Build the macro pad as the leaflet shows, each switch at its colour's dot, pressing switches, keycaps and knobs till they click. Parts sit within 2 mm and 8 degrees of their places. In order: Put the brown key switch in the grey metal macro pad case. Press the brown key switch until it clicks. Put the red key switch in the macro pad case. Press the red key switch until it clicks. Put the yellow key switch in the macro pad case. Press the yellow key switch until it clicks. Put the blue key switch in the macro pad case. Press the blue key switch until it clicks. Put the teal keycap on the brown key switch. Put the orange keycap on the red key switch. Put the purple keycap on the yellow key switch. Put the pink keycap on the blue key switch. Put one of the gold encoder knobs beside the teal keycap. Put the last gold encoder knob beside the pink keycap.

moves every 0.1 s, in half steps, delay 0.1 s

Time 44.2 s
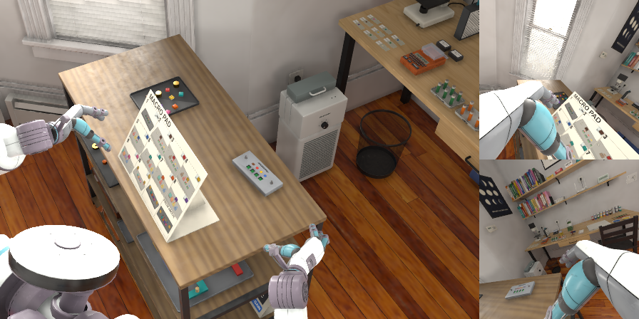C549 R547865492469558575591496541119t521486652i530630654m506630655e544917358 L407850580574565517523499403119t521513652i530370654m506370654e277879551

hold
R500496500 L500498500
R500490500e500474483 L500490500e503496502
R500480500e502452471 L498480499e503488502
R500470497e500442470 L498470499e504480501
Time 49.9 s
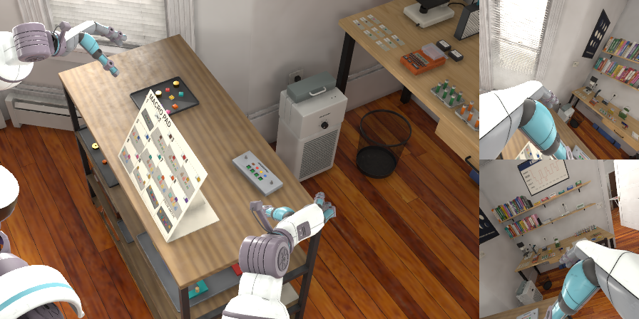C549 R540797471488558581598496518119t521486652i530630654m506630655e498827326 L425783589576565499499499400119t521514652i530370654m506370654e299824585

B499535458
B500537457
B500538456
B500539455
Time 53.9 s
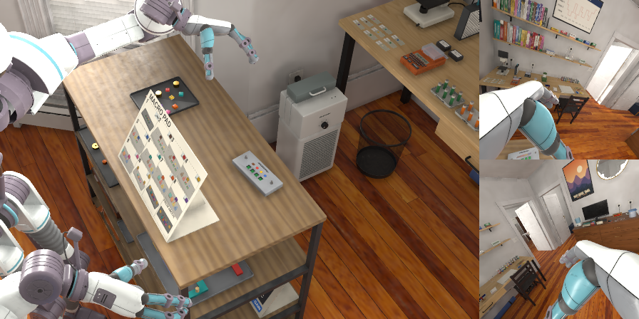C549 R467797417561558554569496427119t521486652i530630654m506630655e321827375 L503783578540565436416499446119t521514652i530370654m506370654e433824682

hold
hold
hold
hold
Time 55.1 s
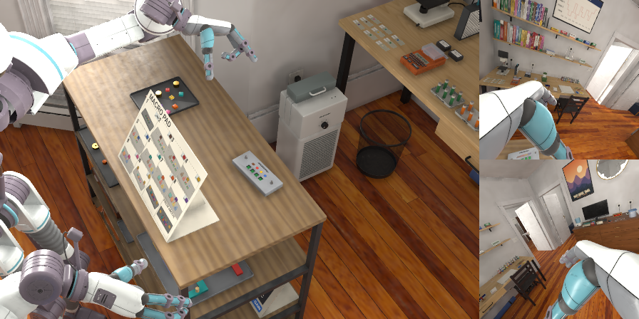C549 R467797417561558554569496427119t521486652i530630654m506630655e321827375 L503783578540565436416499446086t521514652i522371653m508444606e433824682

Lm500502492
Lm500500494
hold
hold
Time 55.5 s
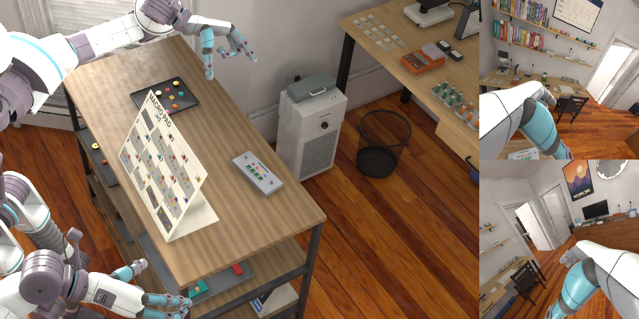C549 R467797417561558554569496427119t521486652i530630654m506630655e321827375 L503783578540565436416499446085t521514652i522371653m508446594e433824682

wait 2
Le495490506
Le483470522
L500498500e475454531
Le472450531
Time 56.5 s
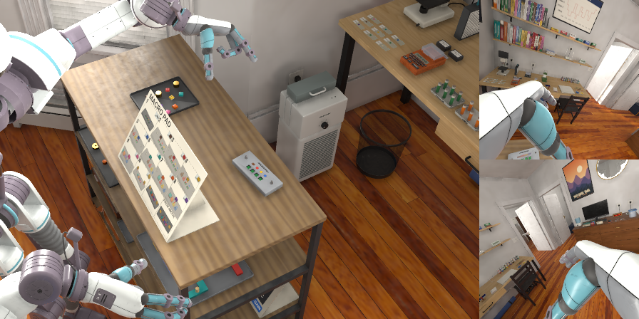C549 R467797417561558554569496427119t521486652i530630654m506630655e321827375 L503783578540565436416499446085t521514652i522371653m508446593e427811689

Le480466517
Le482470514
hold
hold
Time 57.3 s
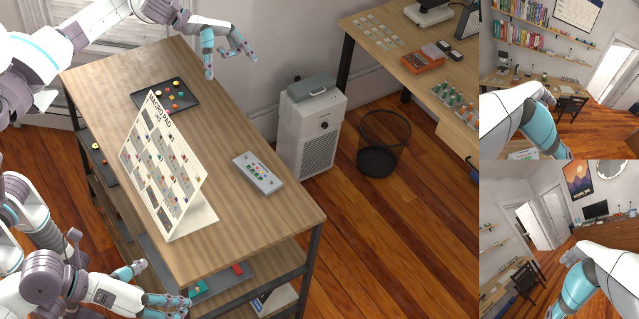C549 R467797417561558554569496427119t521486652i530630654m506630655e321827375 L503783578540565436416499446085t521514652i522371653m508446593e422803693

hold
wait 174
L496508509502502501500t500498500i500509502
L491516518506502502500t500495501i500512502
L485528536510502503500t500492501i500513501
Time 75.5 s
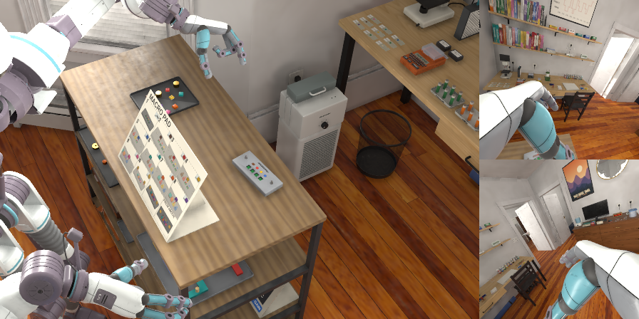C549 R467797417561558554569496427119t521486652i530630654m506630655e321827375 L499794592535574442414501450061t522500653i522392654m508446593e406798702

L473566582521506508500t499490500i501510487
L475566581521506508500t500490496i503509484e389446525
L473566580520506507500t501489490i503509489e400452513
L470566580521506508500t503489484i502509495
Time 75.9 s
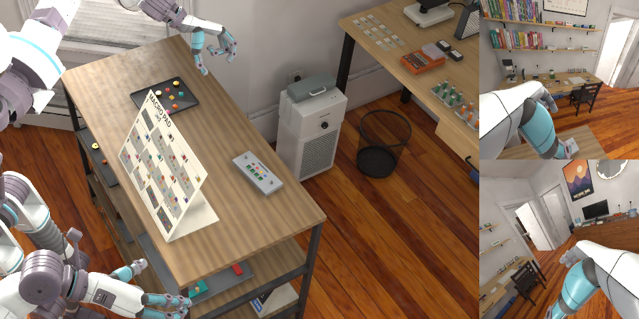C549 R467797417561558554569496427119t521486652i530630654m506630655e321827375 L493807607529582451411504454043t521489652i523405641m508446593e381786709

L469568582521508508500t502491484i501509498
L467568581521508508500t501491490
L467566578521506508500t500491496i500503500
L464566575521506508500t500497501i500500501
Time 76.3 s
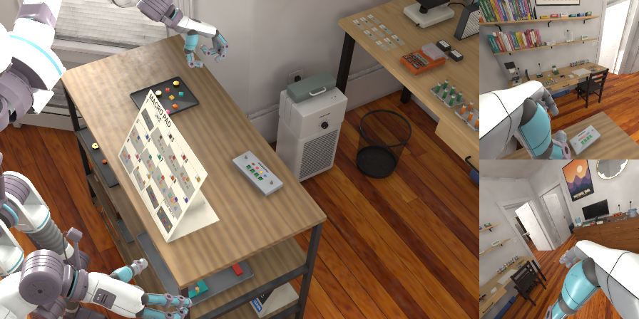C549 R467797417561558554569496427119t521486652i530630654m506630655e321827375 L486823627521591464408505460022t524473634i526417635m508446593e362776710

L464568575521506508500t500499501i501505498m500500498
L462568574521506508500t500501499i500501500m501500500e447472491
L461570576520506510500t500497498m500500501e453476490
L459570575520506510500t500495498i500502500m500500501
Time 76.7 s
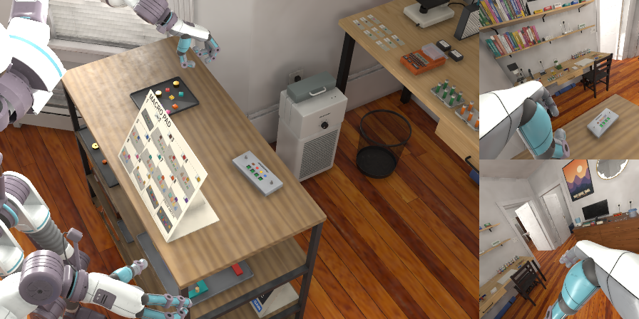C549 R467797417561558554569496427119t521486652i530630654m506630655e321827375 L477838644514597478406505466018t524471634i526419635m509446592e349768708

L459568575521508508500t501488497i502510496m500500496
L457568571521508508500t500499500i500499500m500500501
L456568572521506508500t500501501m500500501
L455570571520506507500
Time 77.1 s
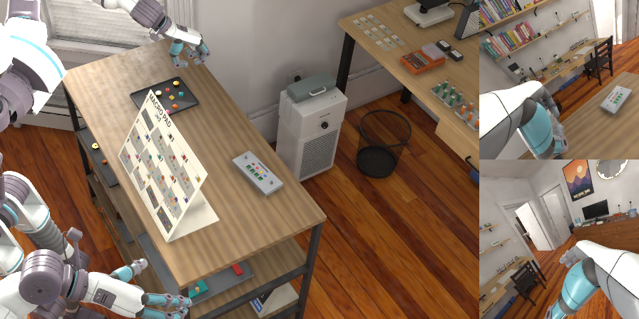C549 R467797417561558554569496427119t521486652i530630654m506630655e321827375 L469851658508599490404504471008t525463632i527424633m509446591e341763706

L455570571521506508500
L453570570521506508500
L451570569521506508500
L449570569521506508500e484506501
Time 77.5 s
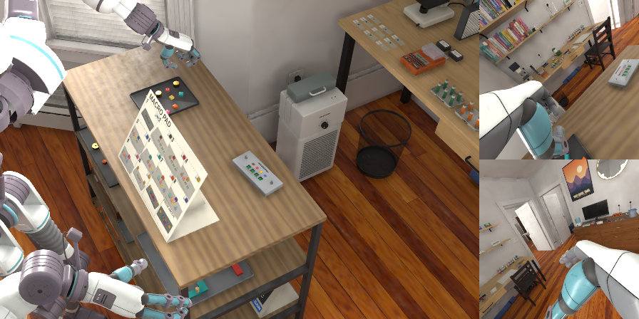C549 R467797417561558554569496427119t521486652i530630654m506630655e321827375 L458868676501600506403503477014t524466633i526418635m509446593e337759704

L448570566521508508500
L447568565521508508500
L444570565521506508500
L444570565521506508500
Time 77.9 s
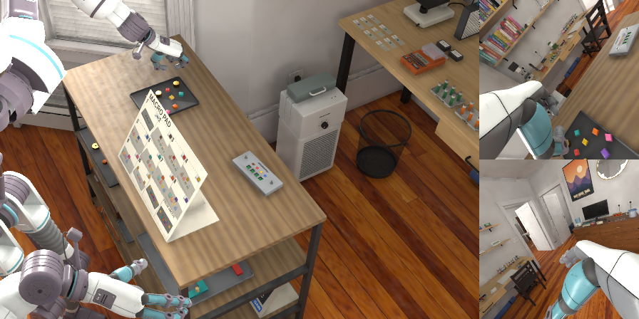C549 R467797417561558554569496427119t521486652i530630654m506630655e321827375 L446883690496598521402500483014t524466633i526418635m509446593e334761704

L443568563521506508500
L446566559520506507500
L451560553518506506500
L462546541515504506500
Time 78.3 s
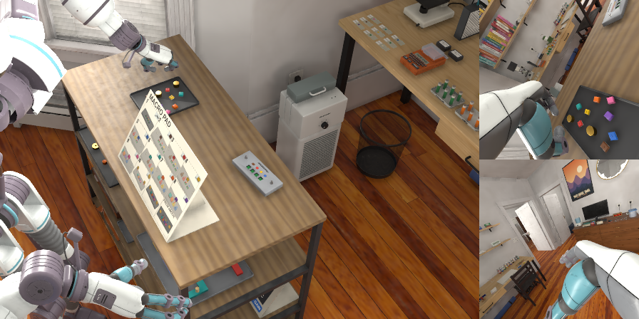C549 R467797417561558554569496427119t521486652i530630654m506630655e321827375 L435897704493593535401497487014t524466633i526418635m509446593e332765705

L475534531511502506500
L486520519506502502500
L493512510
L496504505502500501500
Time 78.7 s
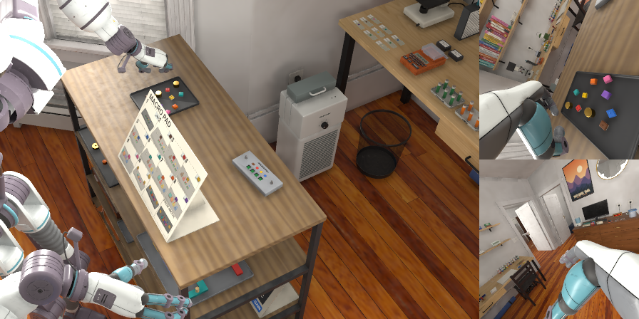C549 R467797417561558554569496427119t521486652i530630654m506630655e321827375 L430903710492590542401496489014t524466633i526418635m509446593e331769706

hold
hold
hold
hold
L498502496500498497500
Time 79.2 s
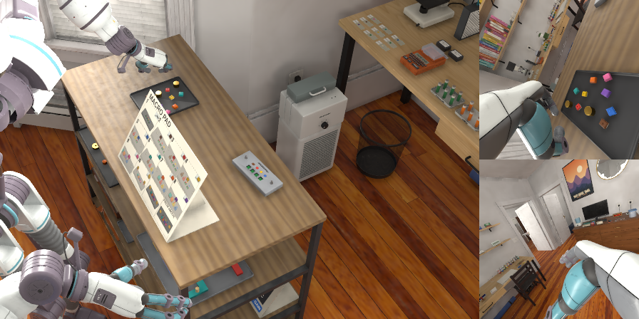C549 R467797417561558554569496427119t521486652i530630654m506630655e321827375 L429904711491590542401495489014t524466633i526418635m509446593e331769706

L494506491499494494500
L491508486497488490500
L489508484497484488500
L485510484493480482500e448552496
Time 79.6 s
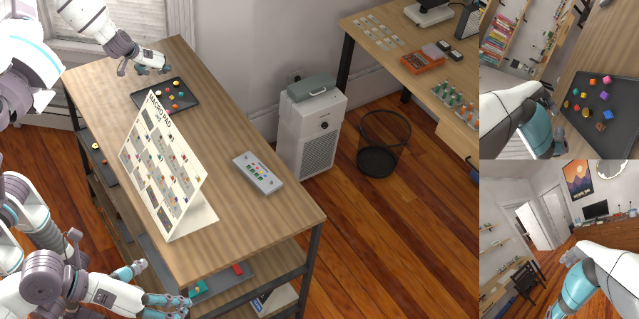C549 R467797417561558554569496427119t521486652i530630654m506630655e321827375 L428905708493591540401500483014t524466633i526418635m509446593e328773706

L483512482491476478500e439560492
L485512484491474478500e440562490
L486512482490474480500
L489512482486474482500
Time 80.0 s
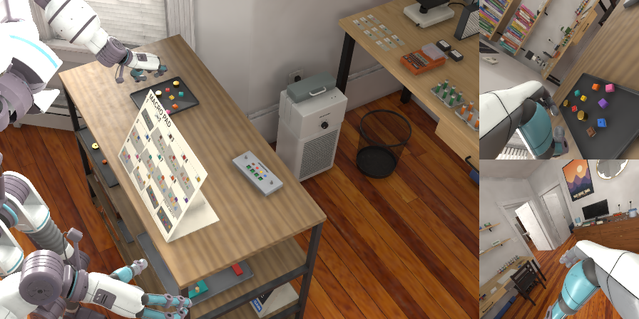C549 R467797417561558554569496427119t521486652i530630654m506630655e321827375 L425907705500594534407513466014t524466633i526418635m509446593e317784705

L488512483486472485500e476534495
L489512484487470488500e496516502
L489512484486470489500e503512502
L489514484483470492500e509504504
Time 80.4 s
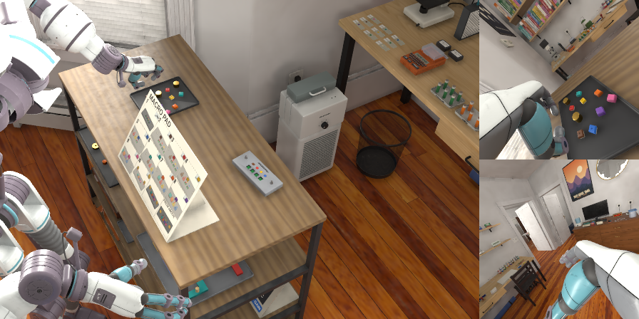C549 R467797417561558554569496427119t521486652i530630654m506630655e321827375 L423910701505597525418518445014t524466633i526418635m509446593e311792703

L489512484482470494500e520494507
L489514484481472496500e515498506
L491516486481474498500
L491518488484476498500
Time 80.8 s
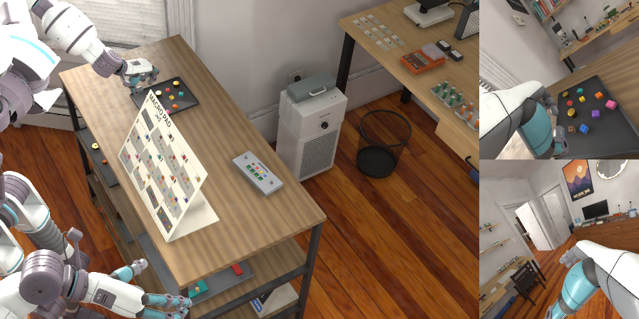C549 R467797417561558554569496427119t521486652i530630654m506630655e321827375 L421913697505599512433513427014t524466633i526418635m509446593e313793704

L493520490488480499500
L493522492493488500500
L496524495497494500500
L500520497
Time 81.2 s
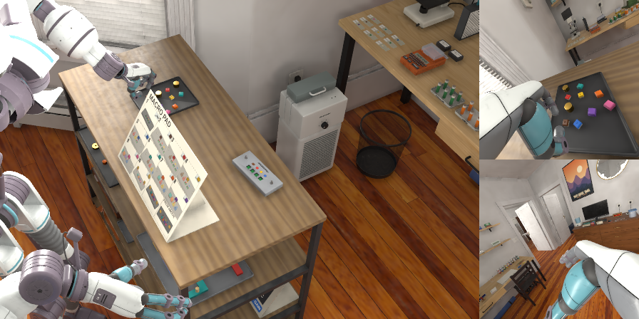C549 R467797417561558554569496427119t521486652i530630654m506630655e321827375 L419917694505600506442507419014t524466633i526418635m509446593e314797705

L501512498
L500506500
hold
hold
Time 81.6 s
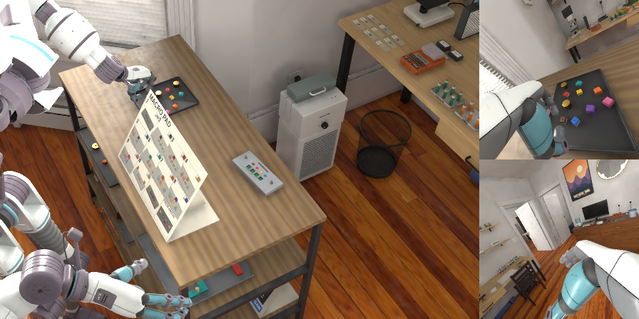C549 R467797417561558554569496427119t521486652i530630654m506630655e321827375 L419920694505600506443507418014t524466633i526418635m509446593e315799705

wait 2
L506500505t500497500i500503500
L514502511t500495500i501505500
L519510512
L514516511i501505500
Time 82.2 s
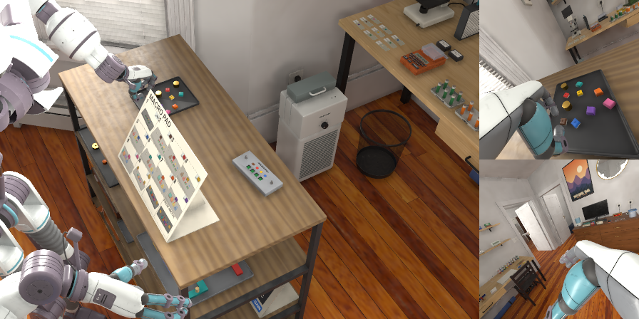C549 R467797417561558554569496427119t521486652i530630654m506630655e321827375 L421920695505600506443507418010t524463633i526420635m509446593e316799706

L508516506i500504500
L503512502t500499500i500505500
Lt499498500i500505500
Lt500497500i501505500
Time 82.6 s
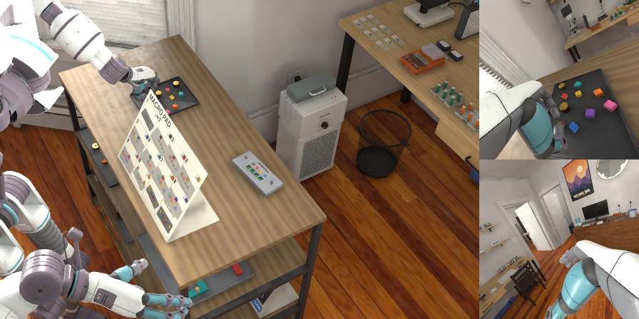C549 R467797417561558554569496427119t521486652i530630654m506630655e321827375 L423923697504600506443507418005t525461633i527425635m509446593e319801707

Lt500496500i501505500
L500502503t500496500i500505500
L504502508t500496500i500504500
L505502516t500496500
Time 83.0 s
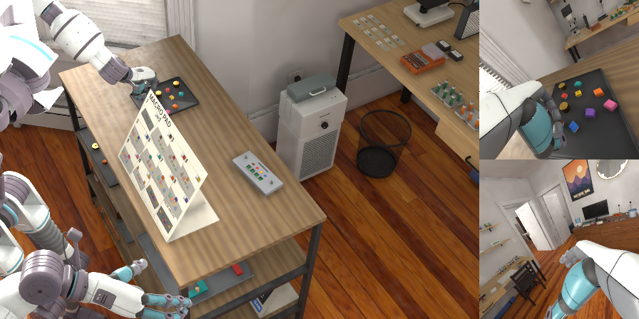C549 R467797417561558554569496427119t521486652i530630654m506630655e321827375 L423923697505600506443507418000t524456633i528432635m509446593e319801707

L508502523
L511502526t500501500
L512502527t500499499i500502499m500500499
L511502528i501503499m500501496
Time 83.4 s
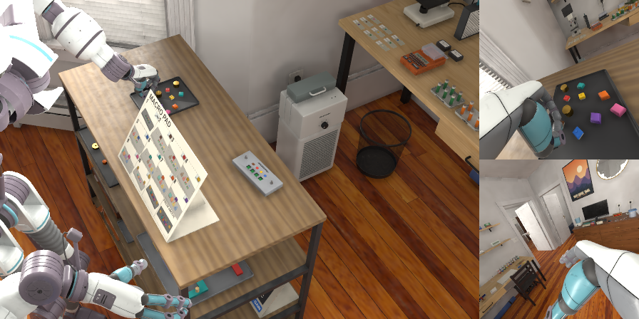C549 R467797417561558554569496427119t521486652i530630654m506630655e321827375 L424923701505600506443507418000t524454633i528435635m509446593e320800707

L509502522t501497499
L505500516m500500497
Lt500501500i499497500m500499500
Lt500506501i498489500m500499503
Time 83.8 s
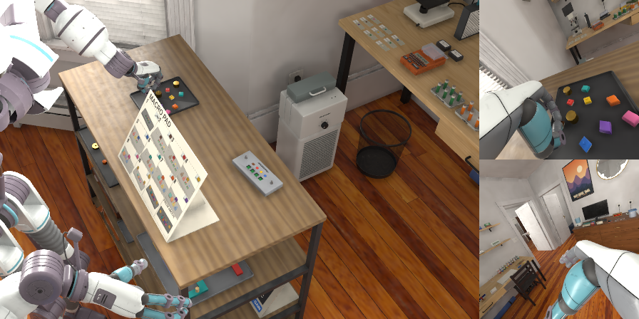C549 R467797417561558554569496427119t521486652i530630654m506630655e321827375 L426923705504600505443507418000t524454633i528436635m509447589e321799707

Lt500511502i498484500m500500504
Lt500511503i498487501m500500503
Lt500509501
hold
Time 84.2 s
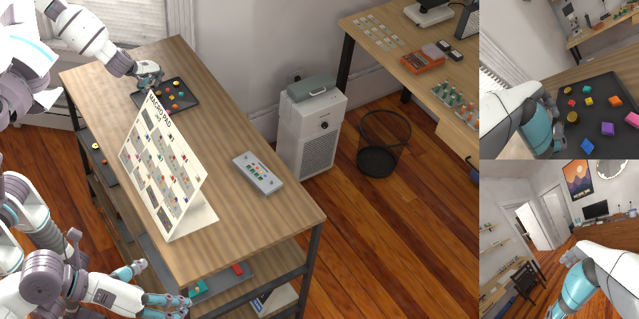C549 R467797417561558554569496427119t521486652i530630654m506630655e321827375 L426923706505600506443507418008t524462633i526421635m509446592e321799707

hold
Lt500499500
Lt500498500
L500498500
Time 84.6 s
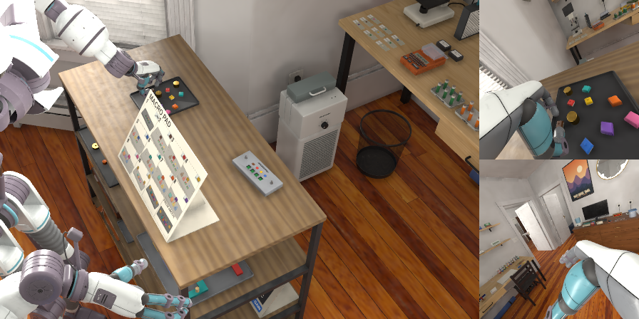C549 R467797417561558554569496427119t521486652i530630654m506630655e321827375 L426923706504600506443507418014t524467634i526419636m509446593e321799707

L500496500500502500500e494500498
L500494500500506500500e491496498
L498490499500514500500e488486496
L494486498500520500500e485476494
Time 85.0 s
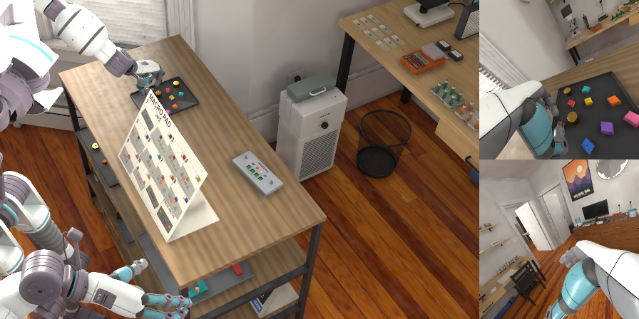C549 R467797417561558554569496427119t521486652i530630654m506630655e321827375 L426922706505600506440507420013t524465634i526419636m509446593e320799707

L488488496500524500500e479470492
L486486495500528500500e477470490
L486492495500530500500e477472490
L488498496500528500500e482476491
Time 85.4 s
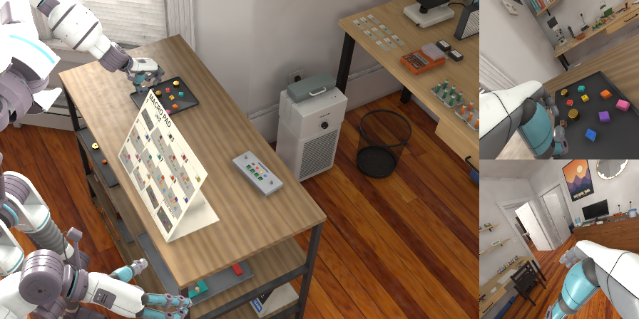C549 R467797417561558554569496427119t521486652i530630654m506630655e321827375 L424919705505600505426507433013t524465634i526419636m509446593e317793706

L491502498500524500500e489482494
L496502499498520499500e492488497
L497502500498512499500
L497502500500506500500
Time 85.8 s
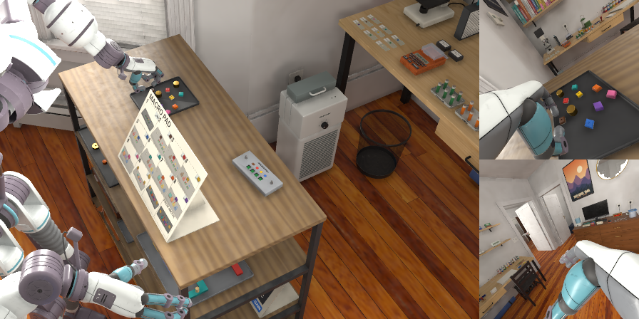C549 R467797417561558554569496427119t521486652i530630654m506630655e321827375 L423920704506600504416507446013t524465634i526419636m509446593e314789704

hold
hold
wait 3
L508500503t500500499i500501499
L517502508t500498499i500503499m500500499
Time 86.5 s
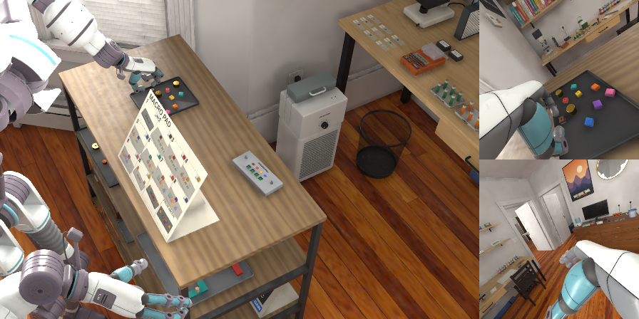C549 R467797417561558554569496427119t521486652i530630654m506630655e321827375 L423920704506600504415507447013t524465634i526419636m509446593e314789704

L520510510t500499500i500501500m500500501
L521518508t500499500i500501500m499500500
L514526505i500499500m500500501
L505528504
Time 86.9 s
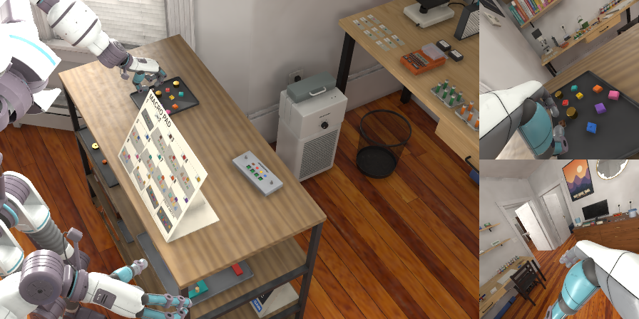C549 R467797417561558554569496427119t521486652i530630654m506630655e321827375 L426922706506600504415507447011t524464633i526421635m508446593e318791706

L500522500
L498514499
hold
hold
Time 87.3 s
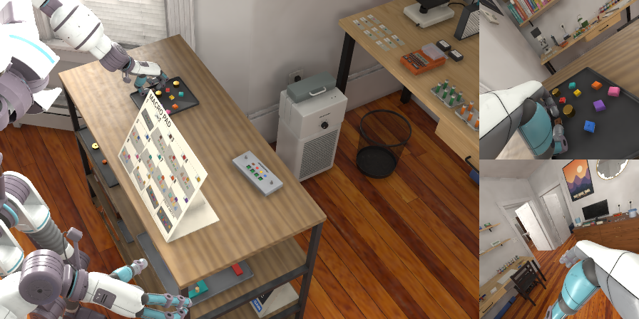C549 R467797417561558554569496427119t521486652i530630654m506630655e321827375 L427926706506600504415507447010t524463632i526420635m509446593e319794707

Lt501502502
hold
Lt501503503
L502500501
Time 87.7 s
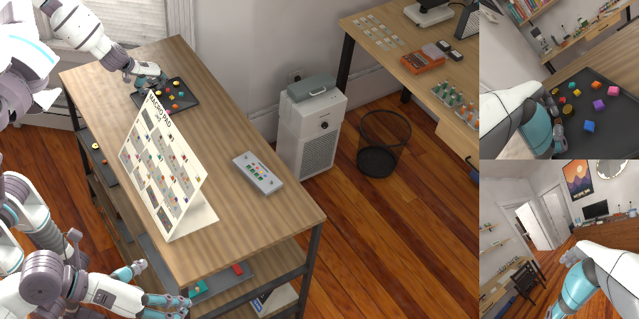C549 R467797417561558554569496427119t521486652i530630654m506630655e321827375 L427926706506600504415507447009t524462632i526420635m509446593e319794707

L502494501t500501502i500501500
L500494500t500497501i500504501
Lt500495500
Li501505500
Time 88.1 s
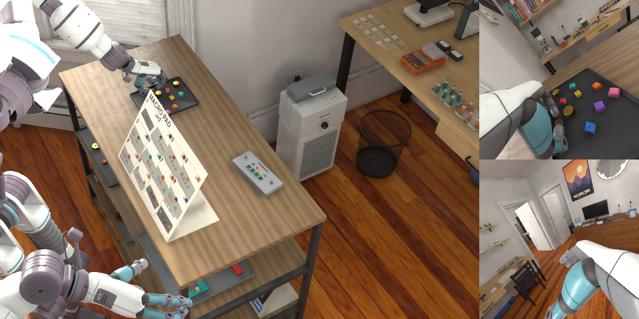C549 R467797417561558554569496427119t521486652i530630654m506630655e321827375 L427925706506600504415507447007t524462634i526422636m509446593e319793707

Lt500497500i501506500
Lt500498500i501506500
Lt500497500i501505500
Lt500500499i500501499m500500499
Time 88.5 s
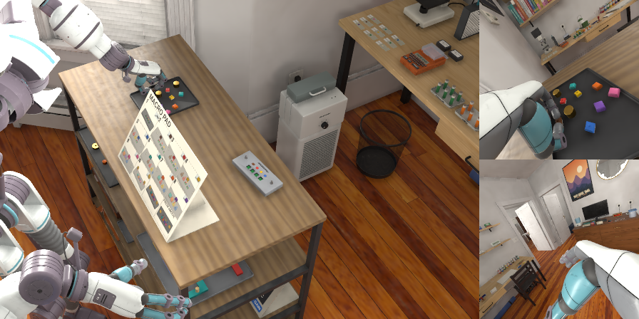C549 R467797417561558554569496427119t521486652i530630654m506630655e321827375 L427925706506600504415507447001t524458634i527428636m509446593e319793706

Lt500498498i500502498m500500496
hold
Lt501496498i501504498m500500496
Lm500500496
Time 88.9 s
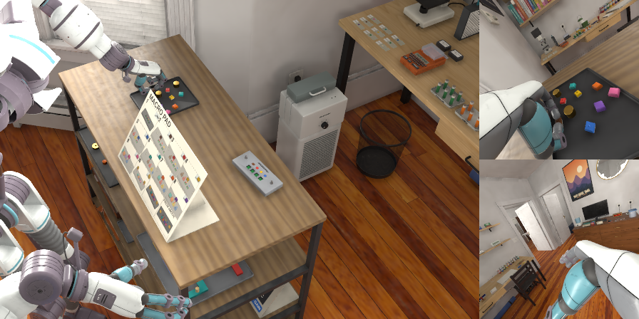C549 R467797417561558554569496427119t521486652i530630654m506630655e321827375 L427925706506600504415507447001t524458633i527428635m509446589e319793706

Lm500500496
Lt500496499m500500496
Lm500500496
hold
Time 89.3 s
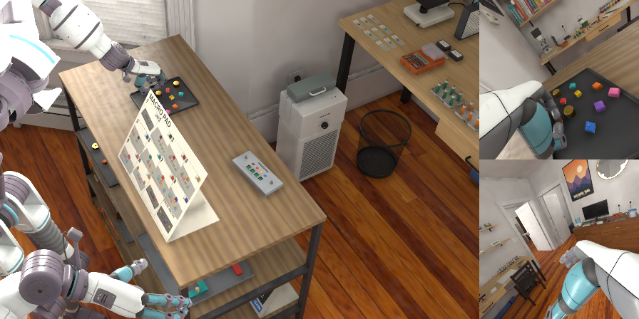C549 R467797417561558554569496427119t521486652i530630654m506630655e321827375 L427925706506600504415507447001t524458633i527428635m509446585e319793706

Lm500499497
hold
hold
L500488500
L501472498
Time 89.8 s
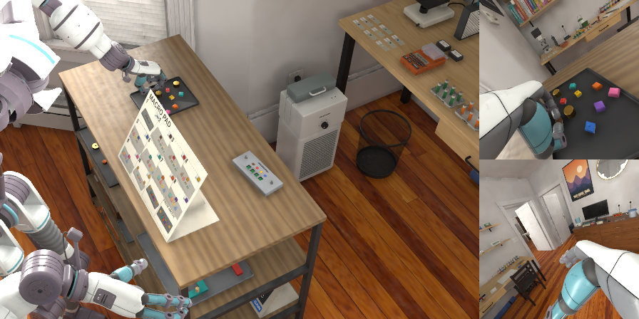C549 R467797417561558554569496427119t521486652i530630654m506630655e321827375 L427925706506600504415507447001t524458633i527428635m509445581e319793706

L509452494
L522438487498502499500
L544440471495500494500
L566450452488498489500
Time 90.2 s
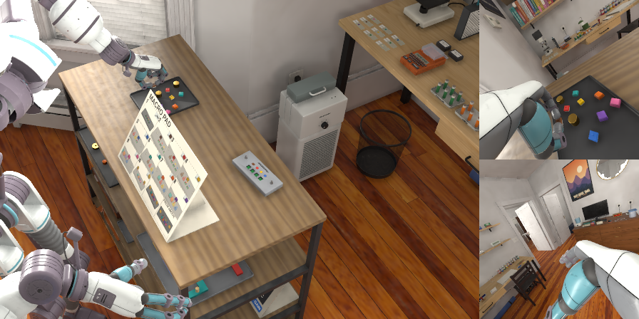C549 R467797417561558554569496427119t521486652i530630654m506630655e321827375 L429916705507600504415507448001t524458633i527428635m509445581e319786706

L577464443482498481500
L577476437474498478500
L572484437470498477500
L569488434467500478500
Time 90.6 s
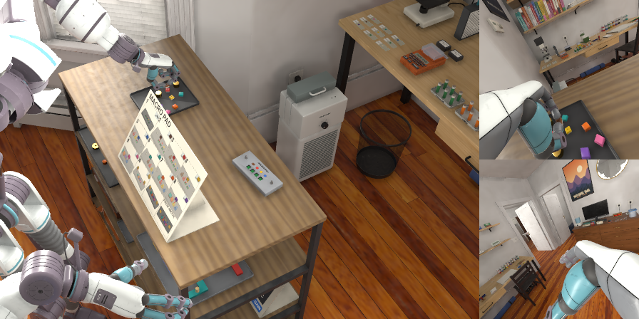C549 R467797417561558554569496427119t521486652i530630654m506630655e321827375 L444907693518598491417510445001t524458633i527428635m509445581e322790707

L571492431467500481500
L575492426470498487500
L577492420475498496500
L578494416482500504500
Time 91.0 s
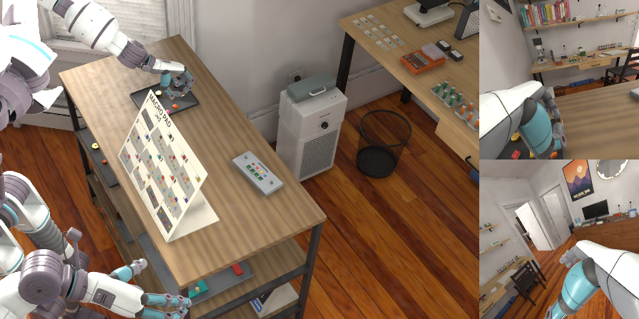C549 R467797417561558554569496427119t521486652i530630654m506630655e321827375 L460905677530590470419508442001t524458633i527428635m509445581e327801709

L576494415487500508500
L576494415491498508500
L575494413493498510500
L573494412494498511500
